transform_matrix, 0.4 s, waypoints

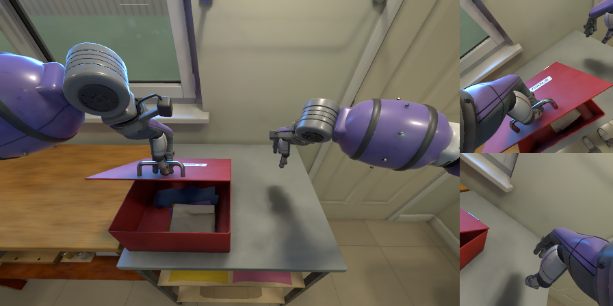R 491 -159 1062, 0 0 -100, 100 0 0, 50, tips 15 14 125, 21 79 125, 4 79 126, -13 79 122. L 362 146 1143, -30 -4 -95, -95 3 30, 0, tips 15 -42 123, 22 -49 125, 5 -46 124, -13 -47 122. Base. Head 0 42. Camera 85 0 1442, 74 0 -67, 0 -100 0
right matrix: -0.005 1.000 0.001 0.491 1.000 0.005 0.001 -0.159 0.001 0.001 -1.000 1.062; gripper: 0.050; thumb: 0.015 0.014 0.125; index: 0.021 0.079 0.125; middle: 0.004 0.079 0.126; ring: -0.013 0.079 0.122
left matrix: -0.018 -0.955 -0.296 0.362 -0.999 0.030 -0.039 0.146 0.046 0.295 -0.954 1.143; gripper: 0.000; thumb: 0.015 -0.042 0.123; index: 0.022 -0.049 0.125; middle: 0.005 -0.046 0.124; ring: -0.013 -0.047 0.122
base: 0.000 0.000 0.000
head: -0.001 0.731

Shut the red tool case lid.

right ring: -0.013 0.080 0.122
left matrix: -0.013 -0.941 -0.338 0.339 -0.999 0.028 -0.039 0.146 0.047 0.337 -0.940 1.115; thumb: 0.019 -0.063 0.113; index: 0.019 -0.033 0.118; middle: 0.005 -0.042 0.121
